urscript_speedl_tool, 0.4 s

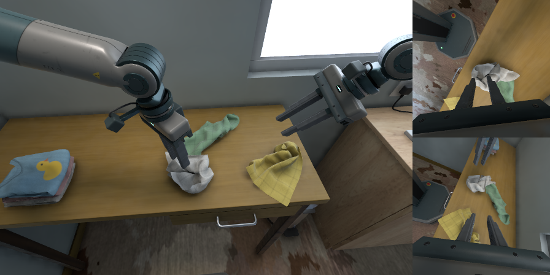R 212 389 383, -59 80 12, -16 -26 95, 35. L -71 438 308, 14 99 1, -69 10 72, 34. Base. Head -5 49. Camera 1419, 0 75 66, 100 0 0

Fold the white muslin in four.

speedl(in_tool([0.000, 0.000, 0.000, 0.00, 0.00, 0.00]), a=5) # right
rq_move(185) # right
speedl(in_tool([0.015, 0.013, 0.009, 0.23, -0.17, -0.32]), a=5) # left
rq_move(188) # left
set_base([0.000, 0.000, 0.000])
set_head([0.00, 0.00])
